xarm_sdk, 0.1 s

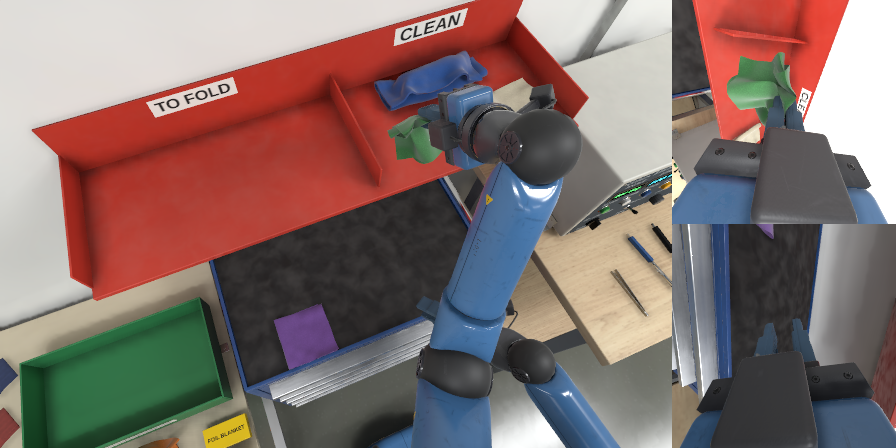R 481 -66 141, 75 39 -53, 47 24 85, 24. L 678 -99 517, 79 0 -62, 62 -1 79, 6. Base. Camera 345 178 991, 42 -15 -90, -37 -93 -2
right.set_servo_cartesian([480.6, -66.2, 140.6, 122.0, -0.1, 117.5])
right.set_gripper_position(220)
left.set_servo_cartesian([678.0, -99.0, 517.5, 128.2, -0.6, 89.7])
left.set_gripper_position(58)
base.move(0.0, 0.0, 0.0)

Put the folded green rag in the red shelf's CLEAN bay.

right.set_servo_cartesian([481.0, -65.9, 140.5, 122.0, -0.1, 117.6])
left.set_servo_cartesian([707.3, -100.6, 511.6, 131.4, 0.1, 89.7])
left.set_gripper_position(55)
base.move(0.1, 0.0, 0.0)
